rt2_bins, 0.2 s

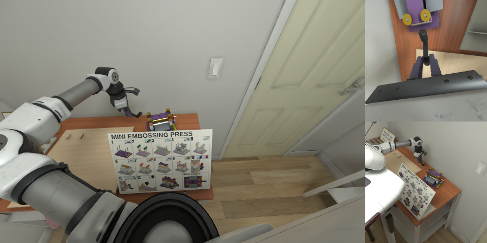R 806 130 201, 11 -6 -99, -99 -11 -10, 19. Base. Head -15 46. Camera 248 -21 651, 67 -18 -72, -26 -97 0

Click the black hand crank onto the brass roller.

0 141 93 128 149 127 128 233 128 128 128 128 128
